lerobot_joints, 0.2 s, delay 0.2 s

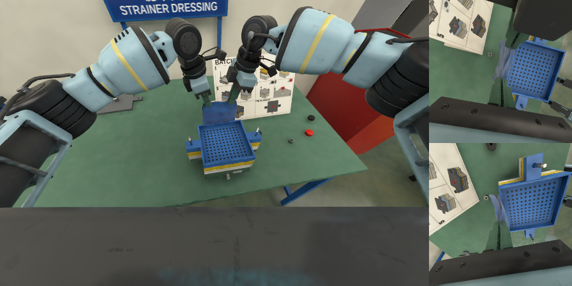R joints 117 19 -96 70 -73 78 128, 582 -62 233, -1 25 -97, -98 -20 -5, 3. L joints 103 16 -73 78 82 -89 -18, 568 23 234, 10 -24 -97, -98 -21 -4, 2. Torso joints 461. Base. Head 0 54. Camera 152 0 567, 58 0 -81, 0 -100 0
{"right_j1.pos": 117.0, "right_j2.pos": 19.1, "right_j3.pos": -96.0, "right_j4.pos": 70.4, "right_j5.pos": -72.9, "right_j6.pos": 78.1, "right_j7.pos": 127.9, "right_grip.pos": 2, "left_j1.pos": 102.9, "left_j2.pos": 16.2, "left_j3.pos": -72.8, "left_j4.pos": 77.9, "left_j5.pos": 82.4, "left_j6.pos": -88.7, "left_j7.pos": -18.2, "left_grip.pos": 2, "t1.pos": 460.5, "forward.pos": 0.0, "left.pos": 0.0, "turn_left.pos": 0.0, "pan.pos": -0.1, "tilt.pos": 54.5}

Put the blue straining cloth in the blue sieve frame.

{"right_j1.pos": 117.5, "right_j2.pos": 25.9, "right_j3.pos": -97.3, "right_j4.pos": 85.9, "right_j5.pos": -77.4, "right_j6.pos": 72.5, "right_j7.pos": 136.1, "right_grip.pos": 0, "left_j1.pos": 102.1, "left_j2.pos": 19.5, "left_j3.pos": -75.4, "left_j4.pos": 90.3, "left_j5.pos": 79.1, "left_j6.pos": -86.4, "left_j7.pos": -9.5, "left_grip.pos": 0, "t1.pos": 459.5, "forward.pos": 0.1, "left.pos": 0.2, "turn_left.pos": 0.0, "pan.pos": -0.2, "tilt.pos": 54.4}
